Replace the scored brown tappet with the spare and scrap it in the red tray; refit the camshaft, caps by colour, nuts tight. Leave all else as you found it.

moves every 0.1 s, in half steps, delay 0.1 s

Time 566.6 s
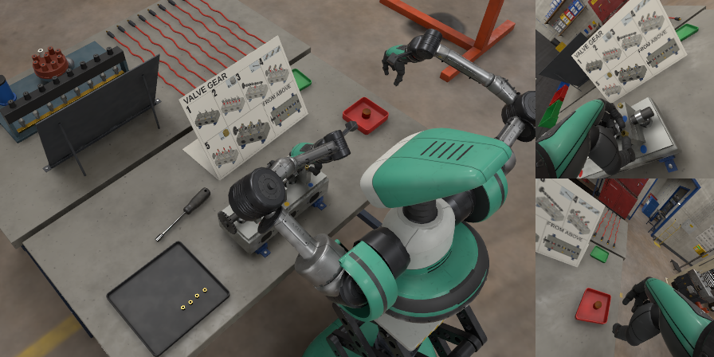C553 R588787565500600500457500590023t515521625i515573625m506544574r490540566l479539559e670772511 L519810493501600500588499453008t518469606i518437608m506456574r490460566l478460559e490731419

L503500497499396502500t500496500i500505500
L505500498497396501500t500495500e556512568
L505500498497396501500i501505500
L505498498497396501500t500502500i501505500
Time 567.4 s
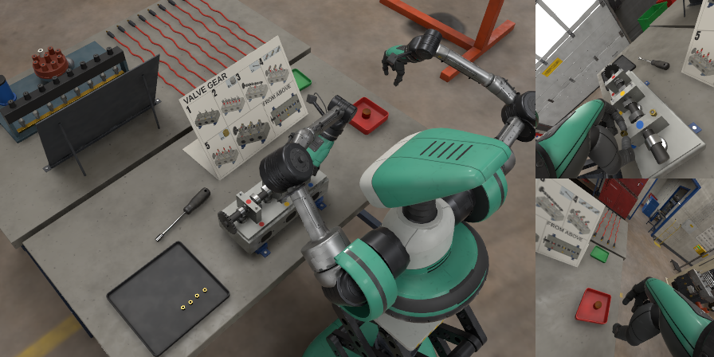C553 R587787566500600500457500590023t515521625i515573625m506544574r490540566l479539559e670772511 L519810493499600501577500564003t518469607i519445609m506456574r490460566l478460559e503739438

Lt501493497i501505496
L503498499498518499500i501506496m500500497r500500497l501499497
L501498498498560499500t500495498i501507496m500500497r500500497
L498498499501598498500m500500497r500500497l500500498
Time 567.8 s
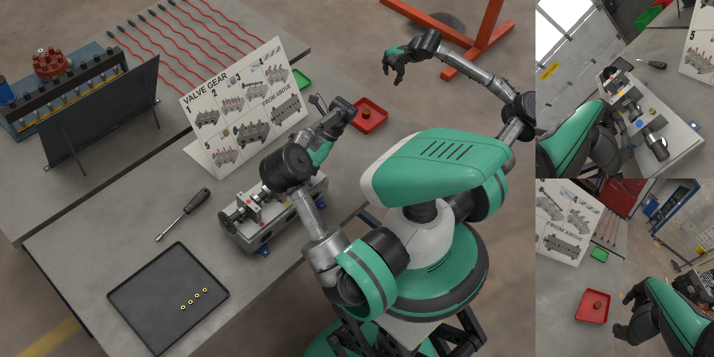C553 R588787566500600500457500590023t515521625i515573625m506544574r490540566l479539559e670772511 L520810493500600500587500548000t518465605i519445608m506456570r490460562l479460556e501738436

L498498499501612498500t500494498i502508496m500500497r500500497l500500498e460474447
L498498499500614500500m500500497r500500497l500500498
L497498501500614500500t500493497i501508496m500500497r500499497l500499498
L497498501500614500500e436502420
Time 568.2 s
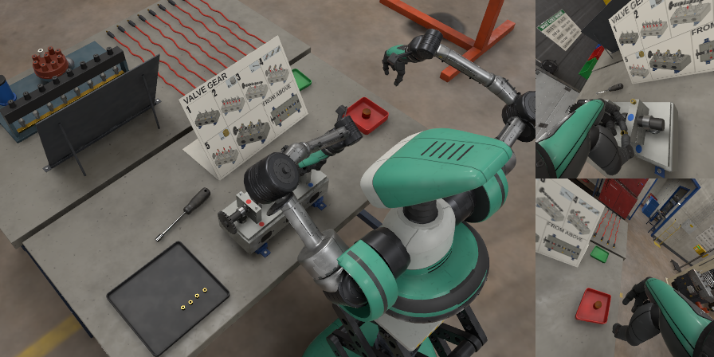C553 R588786565500600500457500590023t515521625i515573625m506544574r490540566l479539559e670772511 L519810493500600500595500468000t518465606i520445608m506456566r490460559l478459553e491734424

L497498501501614498500m500500497r500499498l500499498
L499498502501614498500e432530413
L499498502501614498500
L499498502503610499500m500499499r500499499l500500499e446548427
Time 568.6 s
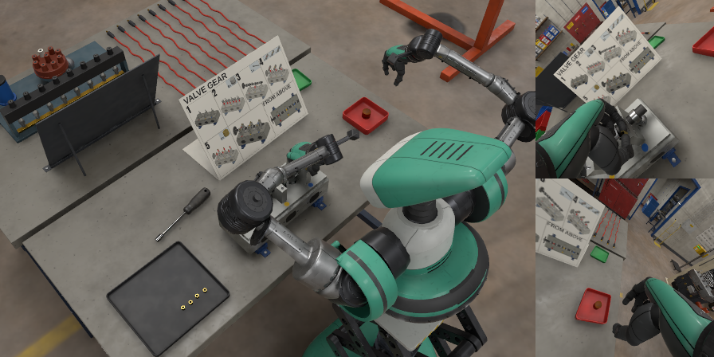C553 R588786565500600500457500590023t515521625i515573625m506544574r490540566l479539559e670772511 L519810494500600499539499408000t518465606i519445608m506456563r490459557l478458552e477740406

L497498501503598499500
L497498501503590499500
L499498502501588498500r499498499
L499498502501588496500e474574501
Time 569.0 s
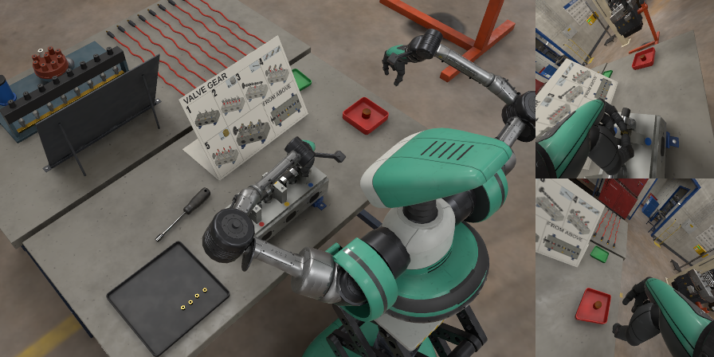C553 R588786565500600500457500590023t515521625i515573625m506544574r490540566l479539559e670772511 L519810494499600499471499404000t518465606i519445608m506455563r490458556l478458551e469750399

L501498503501590496500e476598519
L499498502501598498500e488600543
L499498502499608497500
L501498503499614497500
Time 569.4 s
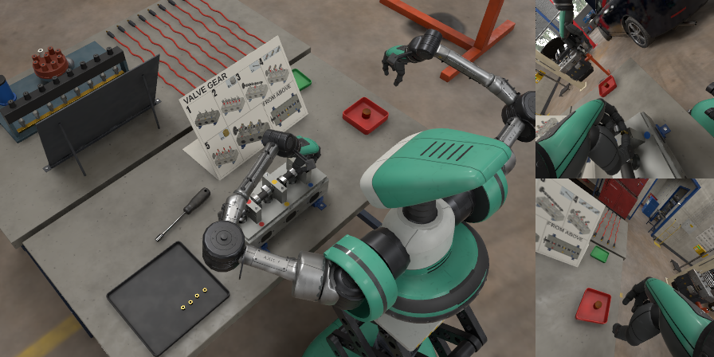C553 R588786565500600500457500590023t515521625i515573625m506544574r490540566l479539559e670772511 L519810494499600500415499447000t518465606i519445608m506455563r489457556l478458551e467769407

L502498501499614497500
L502498501499614497500e544514593
L502498501499614497500t499495498i501506497e554494591
L500498500498614499500t500499499i500502499
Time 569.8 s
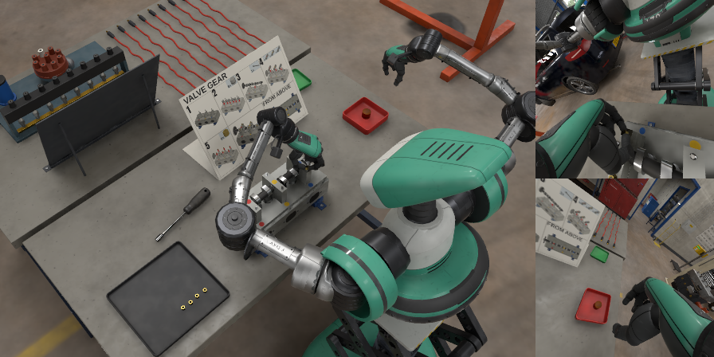C553 R588786565500600500457500590023t515521625i515573625m506544574r490540566l479539559e670772511 L520810494500600500404500528000t518465606i519445608m506455563r489457556l478458551e476772426

L500498500498604499500t500501500i500499500e560488574
L500498500498564499500t500502500
L500498500497512501500t500503500i500499499
L498500499499452502500t500503501i500499499
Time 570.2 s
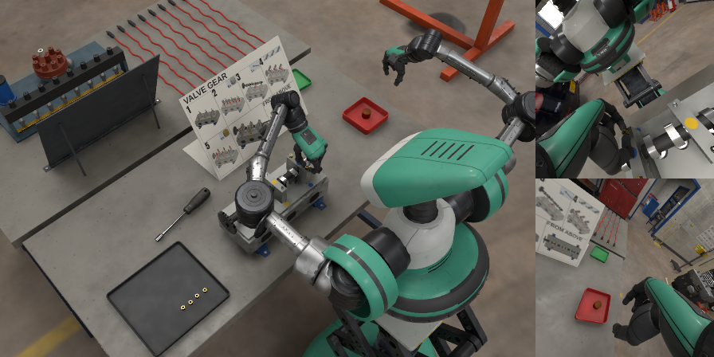C553 R588787566500600500457500590023t515521625i515573625m506544574r490540566l479539559e670772511 L520810494500600500426500568003t518467606i518443609m506455563r489457556l478458551e484771435

L496500500500408500500t500504500i499494499m500501502r500501502l500500501e450504441
L496498500500390500500t499502500i499493499m500501506r500502504l501501504
L496498499500388500500t499500500r501504505l501503504e446494411
L498498499501386498500i500499500m500500506r500501506l500501504
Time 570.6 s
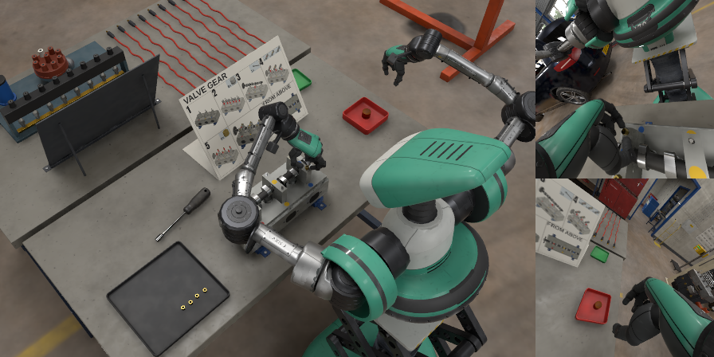C553 R587786565500600500457500590023t515521625i515573625m506544574r490540566l479539559e670772511 L519810495499600499400499501009t518470606i518436607m506456568r490459560l478460554e472771420

L498498499501386498500m500500506r500500504l500500503e462476402
L499500497501388498500r500499503l500500503
L499498497503392499500i500501500r500500502e489446432
L501500498503398499500m500500501r500500502l501500502
